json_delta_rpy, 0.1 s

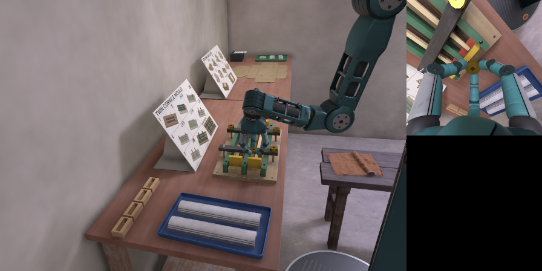R 385 108 134, 3 -8 -100, -49 87 -9, 23, tips 0 -24 152, 16 9 153, -14 8 153. Base. Camera -26 944 701, 54 -70 -47, -82 -57 -8

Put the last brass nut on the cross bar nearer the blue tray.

{"arm": {"position": {"x": 5.2, "y": -1.9, "z": 0.9}, "rotation": {"roll": 0.0, "pitch": 0.0, "yaw": 1.9}, "grip": 0.06}}
